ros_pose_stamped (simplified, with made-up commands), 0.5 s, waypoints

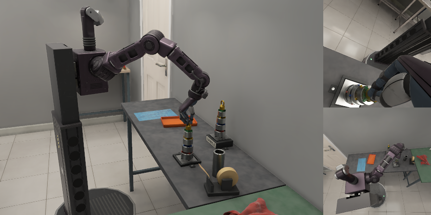R 326 -529 999, 23 -13 -96, -83 50 -26, 0, tips 8 34 104, 17 32 101, 1 49 107, -11 52 103, -24 40 92. Base. Camera -346 -1451 1478, 47 82 -34, 87 -49 1
pose: {position: {x: 0.3260, y: -0.5287, z: 0.9993}, orientation: {x: -0.489, y: 0.862, z: -0.115, w: 0.067}}
gripper: {position: 0.0000}
thumb: {thumb_x: 0.0077, thumb_y: 0.0335, thumb_z: 0.1038}
index: {index_x: 0.0165, index_y: 0.0325, index_z: 0.1010}
middle: {middle_x: 0.0007, middle_y: 0.0490, middle_z: 0.1072}
ring: {ring_x: -0.0110, ring_y: 0.0516, ring_z: 0.1032}
little: {little_x: -0.0235, little_y: 0.0404, little_z: 0.0920}
base: {forward: 0.0000, left: 0.0000, turn_left: 0.000}

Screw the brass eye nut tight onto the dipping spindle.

pose: {position: {x: 0.3286, y: -0.5301, z: 0.9986}, orientation: {x: -0.483, y: 0.864, z: -0.121, w: 0.069}}
gripper: {position: 0.0248}
thumb: {thumb_x: 0.0108, thumb_y: 0.0202, thumb_z: 0.1044}
index: {index_x: 0.0180, index_y: 0.0532, index_z: 0.1050}
middle: {middle_x: 0.0039, middle_y: 0.0648, middle_z: 0.1056}
ring: {ring_x: -0.0102, ring_y: 0.0650, ring_z: 0.1013}
little: {little_x: -0.0234, little_y: 0.0611, little_z: 0.0920}
base: {forward: 0.0000, left: 0.0002, turn_left: 0.000}
